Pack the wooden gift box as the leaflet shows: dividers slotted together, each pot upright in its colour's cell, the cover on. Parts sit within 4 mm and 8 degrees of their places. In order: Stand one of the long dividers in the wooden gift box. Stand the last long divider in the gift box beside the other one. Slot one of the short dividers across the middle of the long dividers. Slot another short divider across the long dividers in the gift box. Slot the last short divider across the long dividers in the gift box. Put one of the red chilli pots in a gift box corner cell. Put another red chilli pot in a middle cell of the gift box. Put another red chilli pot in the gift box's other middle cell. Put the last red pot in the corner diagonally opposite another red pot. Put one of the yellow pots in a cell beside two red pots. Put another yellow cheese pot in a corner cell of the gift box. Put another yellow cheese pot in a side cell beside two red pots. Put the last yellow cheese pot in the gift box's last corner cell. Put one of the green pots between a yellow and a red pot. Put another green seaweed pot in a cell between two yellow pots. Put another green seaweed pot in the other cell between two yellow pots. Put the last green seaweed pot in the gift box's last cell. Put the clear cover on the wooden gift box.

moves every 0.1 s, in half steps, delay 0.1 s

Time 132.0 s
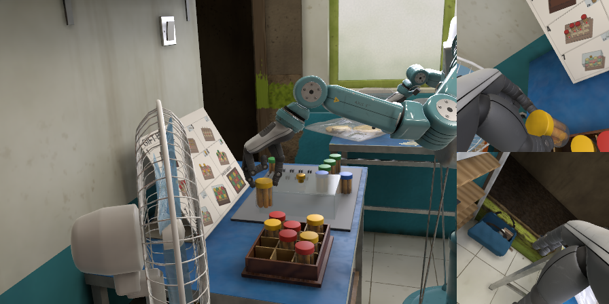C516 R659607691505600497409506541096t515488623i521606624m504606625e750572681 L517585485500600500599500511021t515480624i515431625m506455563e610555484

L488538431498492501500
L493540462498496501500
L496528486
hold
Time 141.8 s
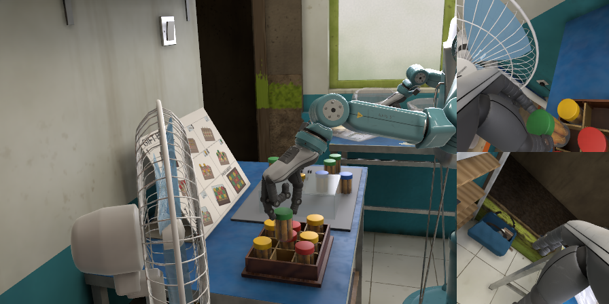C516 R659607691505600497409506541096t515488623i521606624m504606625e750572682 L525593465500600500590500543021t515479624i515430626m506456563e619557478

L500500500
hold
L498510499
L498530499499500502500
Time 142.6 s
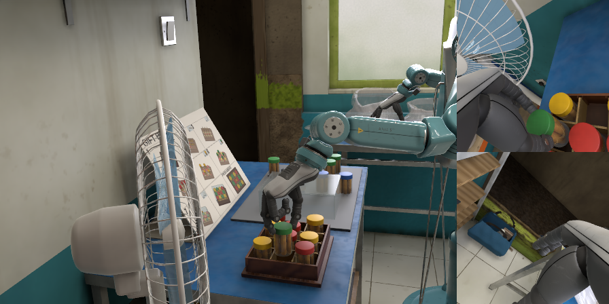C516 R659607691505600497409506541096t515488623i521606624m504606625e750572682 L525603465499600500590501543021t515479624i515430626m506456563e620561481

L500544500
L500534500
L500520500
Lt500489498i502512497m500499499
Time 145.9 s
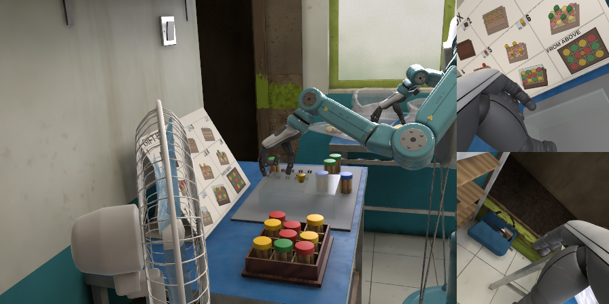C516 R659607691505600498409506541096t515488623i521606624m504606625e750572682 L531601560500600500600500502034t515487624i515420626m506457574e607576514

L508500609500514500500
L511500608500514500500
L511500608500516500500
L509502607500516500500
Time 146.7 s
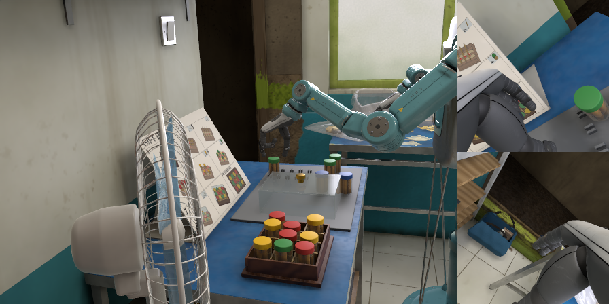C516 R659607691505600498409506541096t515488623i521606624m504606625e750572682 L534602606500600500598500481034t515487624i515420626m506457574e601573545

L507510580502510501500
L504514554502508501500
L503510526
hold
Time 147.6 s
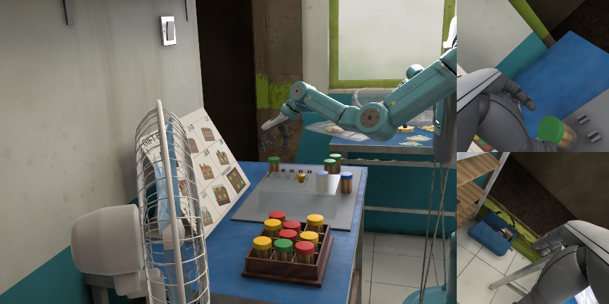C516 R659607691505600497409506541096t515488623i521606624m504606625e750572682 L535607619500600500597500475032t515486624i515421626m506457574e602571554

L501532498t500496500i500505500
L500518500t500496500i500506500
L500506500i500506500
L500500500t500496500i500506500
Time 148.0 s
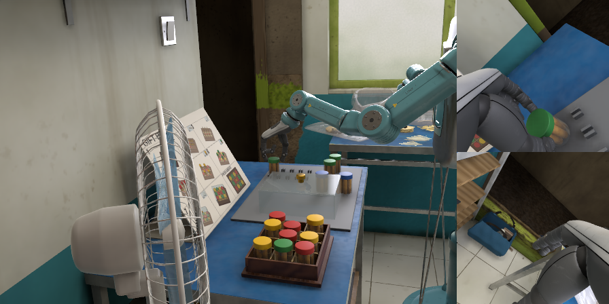C516 R659607691505600497409506541096t515488623i521606624m504606625e750572682 L535612619500600500597500475023t515481624i515428626m506457574e603572554

L500496500t499500500i500502499
L501480498t500496500i500505499m500500499
L499458496t501491499i501509498m500500497
L497434482500496500500t501489498i501510498
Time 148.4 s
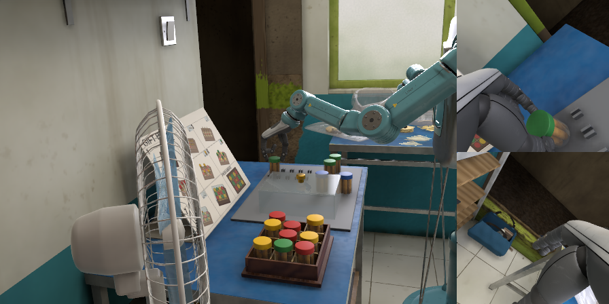C516 R659607691505600497409506541096t515488623i521606624m504606625e750572682 L536609619500600500597500475022t515481625i515430625m506457574e602571554

L494422465500494500500m500500497e477484474
L491430434500492500500t501488498i501511498m500500497e473486450
L488446410498488499500m500500497e480494435
L486464395499484498500m500500497
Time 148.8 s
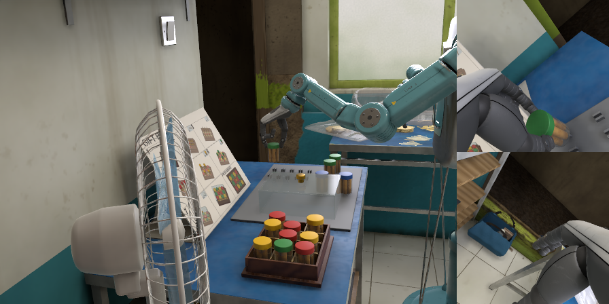C516 R659607691505600497409506541096t515488623i521606624m504606625e750572682 L534595608499600500598501480021t515479624i515430626m507457570e598569544

L486478389501484498500
L485490386501484498500m500500497
L483494386498484499500
L485498386498484499500m500500497
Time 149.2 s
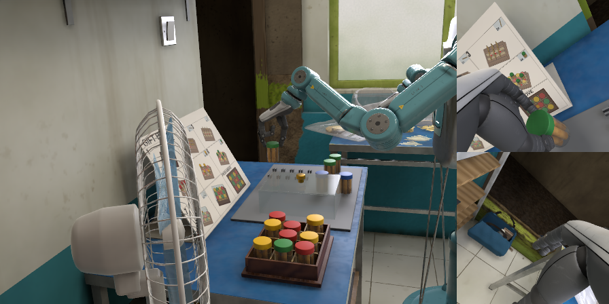C516 R659607691505600497409506541096t515488623i521606624m504606625e750572682 L531590585500600501600500492021t515479624i515430626m507457566e599571529

L485500386498484499500
L485502386500484500500
L484500388500482500500t500489498m500499498
L484500388500482500500
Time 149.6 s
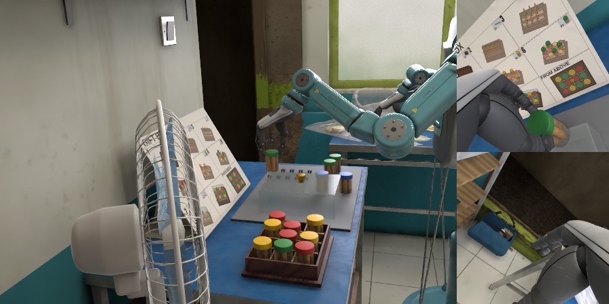C516 R659607691505600497409506541096t515488623i521606624m504606625e750572682 L528590561500600500600500504021t515479624i515430626m507457564e602571514

L485500386498484499500e516484434
L485500386498484499500
L485500386500484500500
L484500388500484500500
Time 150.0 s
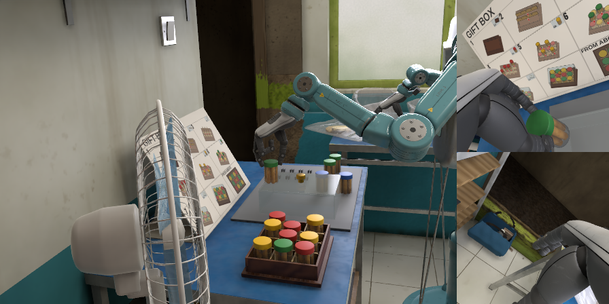C516 R659607691505600497409506541096t515488623i521606624m504606625e750572682 L525590537500600500599500516021t515479624i515430626m507456563e606568501

L485500386498484499500
L485500386498484499500
L485500386500484500500
L484500388500484500500
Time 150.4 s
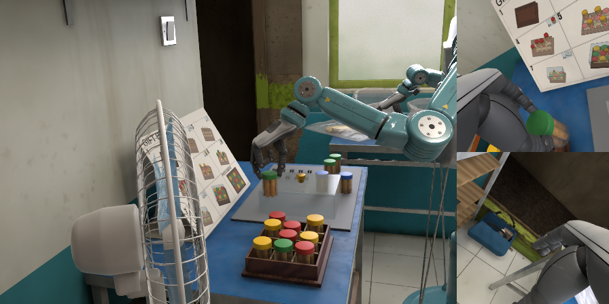C516 R659607691505600497409506541096t515488623i521606624m504606625e750572682 L522590513500600500596500527021t515479624i515430626m507456563e610564492

L484500388500482500500
L484500388498484501500
L486504395498484501500
L489512421500488500500
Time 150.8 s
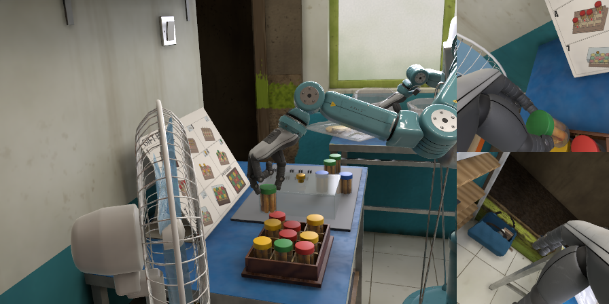C516 R659607691505600497409506541096t515488623i521606624m504606625e750572682 L519590489500600500592500538021t515479624i515430626m507456563e611560487

L492518451500492500500
L497512476
hold
hold
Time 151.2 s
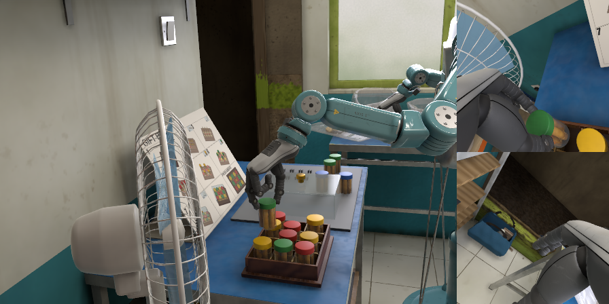C516 R659607691505600497409506541096t515488623i521606624m504606625e750572682 L518593480500600500590500543021t515479624i515430626m507456563e611559486

hold
hold
L498520501
L497540503
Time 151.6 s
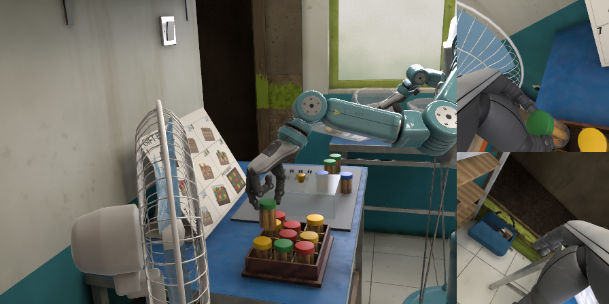C516 R659607691505600497409506541096t515488623i521606624m504606625e750572682 L518594480500600500590500543021t515479624i515430626m507456563e611560487

L498550501
L500548500499500502500
L500548500
L500548500
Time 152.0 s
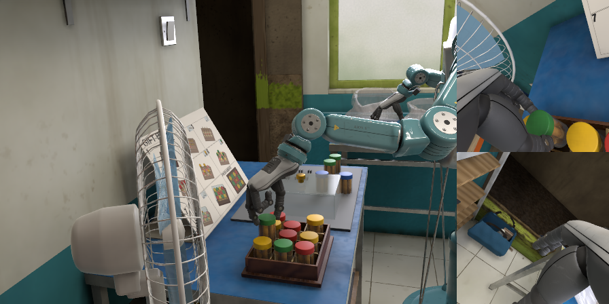C516 R659607691505600497409506541096t515488623i521606624m504606625e750572682 L518603480500600500590500543021t515479624i515430626m507456563e612563488

L500540500
L500526500
L500512500
hold
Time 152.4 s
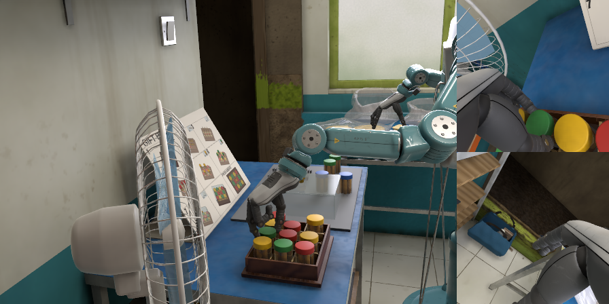C516 R659607691505600497409506541096t515488623i521606624m504606625e750572682 L518611480499600500590501543021t515479624i515430626m507456563e613565490

hold
Lt501494499i501506499
Lt500501500i500501500
Li500499500
Lt500502500i500498500
L500500500t500502500i500498500
L500496500t500499500i500501500
L501480502t500505500i500494500m500500502
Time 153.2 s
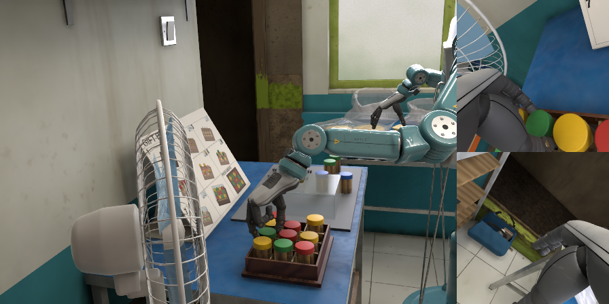C516 R659607691505600497409506541096t515488623i521606624m504606625e750572682 L518611480500600500590501543025t515482624i515428626m507456563e613565490

L502460507500502500500t500506500i500492500m500501506
L513444525500508500500t500505500m500501508
L527436550500514500500m500501507
L540448575500518500500m500500506
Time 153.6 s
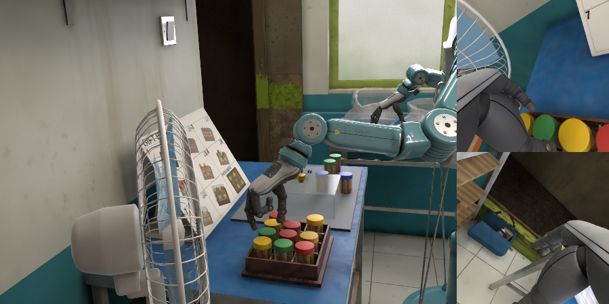C516 R659607691505600497409506541096t515488623i521606624m504606625e750572682 L519602484499600500592501540033t515486624i515420626m507457569e615564487

L546466589501522498500e524504482
L550480595501524498500
L552488597501526498500
L553496600501526498500
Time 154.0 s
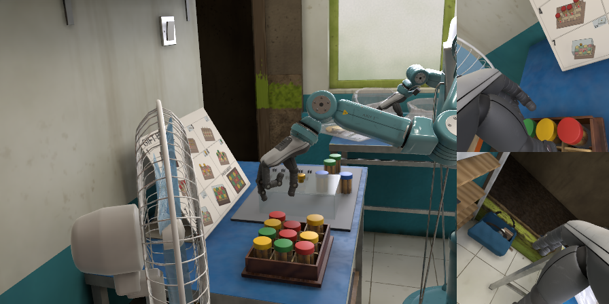C516 R659607691505600497409506541096t515488623i521606624m504606625e750572682 L529595502499600499597501524033t515487624i515420626m507457574e620566484

L553500600502526499500
L553502600502526499500
L551502599501526498500
L551500601501524498500
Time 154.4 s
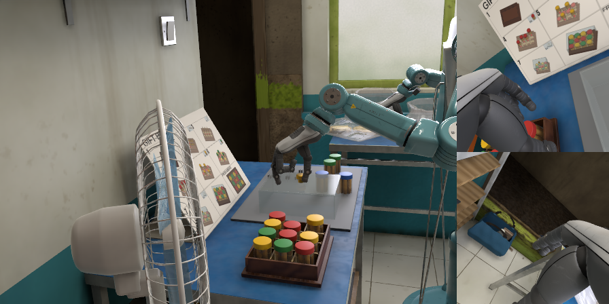C516 R659607691505600498409506541096t515488623i521606624m504606625e750572682 L540594523499600499600501506033t515487624i515420626m507457574e622570486

L551500599501524498500
L552500597501526498500
L551500599502526499500
L551500599502526499500
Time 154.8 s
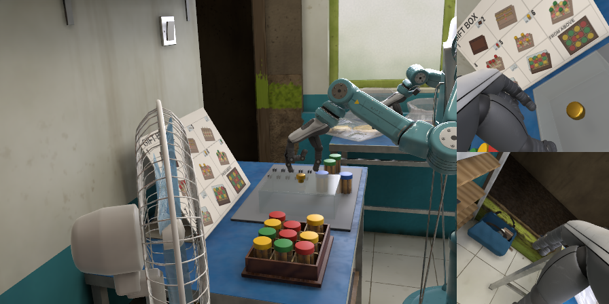C516 R659607691505600498409506541096t515488623i521606624m504606625e750572682 L550594545500600499599500487033t515487624i515420626m507457574e620574492

L552500597500526500500
L552500597500526500500
L551500599501524498500
L551502599502524499500
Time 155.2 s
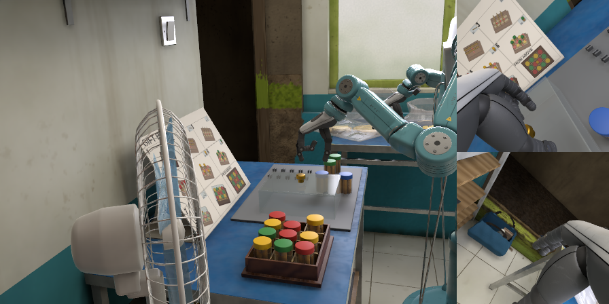C516 R659607691505600498409506541096t515488623i521606624m504606625e750572682 L561594566500600499595500469033t515487624i515420626m507457574e616578503

L550502597502526501500
L550506597500526500500
L550512597501524498500
L548522594501524498500
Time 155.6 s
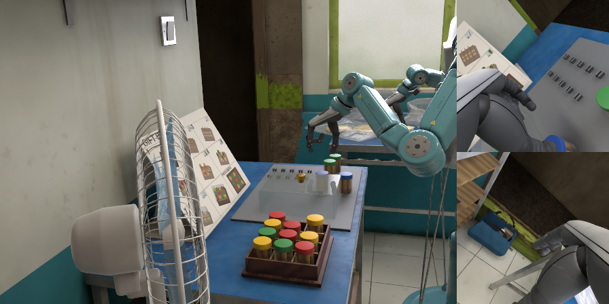C516 R659607691505600498409506541096t515488623i521606624m504606625e750572682 L570595584500600500589500454033t515487624i515420626m507457574e614581513

L545532585500522500500
L532538558502516501500
L518538531502508501500
L507526512
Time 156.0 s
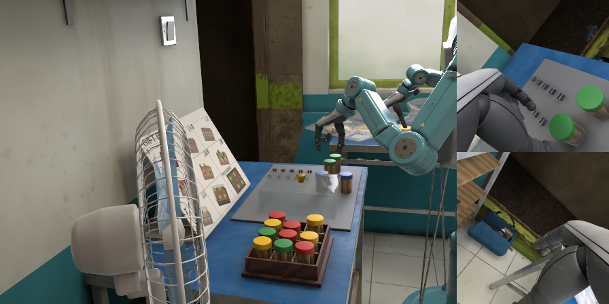C516 R659607691505600497409506541096t515488623i521606624m504606625e750572682 L579602602500600500581500441033t515487624i515420626m507457574e616586524

hold
hold
hold
hold
L501516498500502500500t500495500i500506500
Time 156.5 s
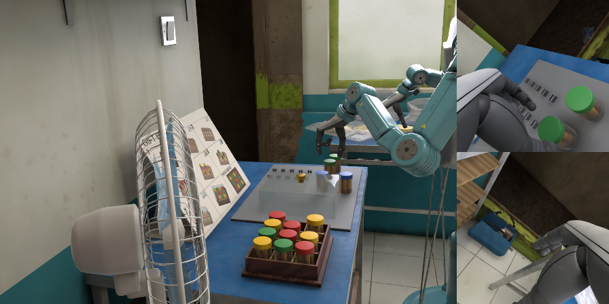C516 R659607691505600497409506541096t515488623i521606624m504606625e750572682 L580604603500600500580500441033t515487624i515420626m507457574e616586524

L501532498
L501538498t500495500i500506500
L498530499t500496500i500507500
L500518500t500496500i500507500
